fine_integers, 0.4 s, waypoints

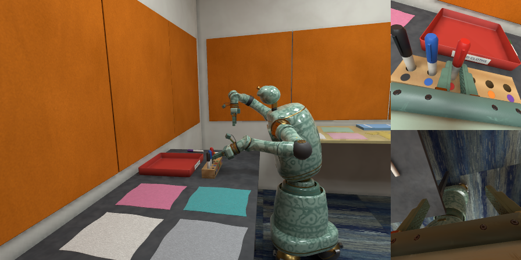R 465 -168 193, 0 0 -100, 0 -100 0, 110. L 540 421 87, 92 0 -39, 0 -100 0, 16. Base. Camera 297 1824 493, 23 -96 -17, -97 -23 -5
46481,-16809,19268,31412,5,-27,11000,53988,42069,8659,-26210,25,-17305,1636,0,0,0

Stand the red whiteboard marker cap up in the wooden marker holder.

46493,-16792,19283,31412,11,-14,11000,53959,42085,7822,-26220,15,-17302,42,34,-7,2
